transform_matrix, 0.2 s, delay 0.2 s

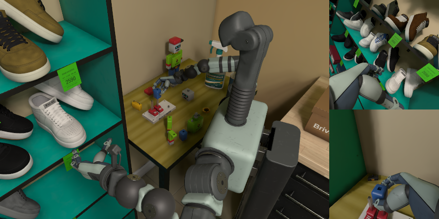R 491 -337 143, 26 74 -63, 94 -34 -1, 28, tips 13 19 104, 20 59 105, 5 60 105, -8 36 46. L 375 303 436, 55 -82 -12, -77 -56 30, 81, tips 13 10 103, 18 -89 104, 3 -89 105, -11 -90 102. Base. Camera 8 647 986, 31 -68 -66, -91 -42 1
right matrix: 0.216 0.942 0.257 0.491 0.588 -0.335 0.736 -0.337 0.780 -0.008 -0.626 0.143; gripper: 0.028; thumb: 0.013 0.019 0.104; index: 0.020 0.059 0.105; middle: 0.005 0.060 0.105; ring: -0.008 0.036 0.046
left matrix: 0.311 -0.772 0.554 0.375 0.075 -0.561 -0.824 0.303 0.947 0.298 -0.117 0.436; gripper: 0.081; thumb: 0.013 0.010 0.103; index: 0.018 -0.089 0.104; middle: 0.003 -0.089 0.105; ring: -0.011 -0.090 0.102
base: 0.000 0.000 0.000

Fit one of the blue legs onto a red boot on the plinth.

right matrix: 0.215 0.942 0.257 0.491 0.588 -0.335 0.736 -0.337 0.779 -0.007 -0.626 0.138; gripper: 0.014; thumb: 0.014 0.035 0.100; index: 0.019 0.050 0.103; middle: 0.005 0.051 0.102; ring: -0.008 0.035 0.047
left matrix: 0.310 -0.772 0.554 0.375 0.075 -0.561 -0.824 0.303 0.948 0.297 -0.116 0.436
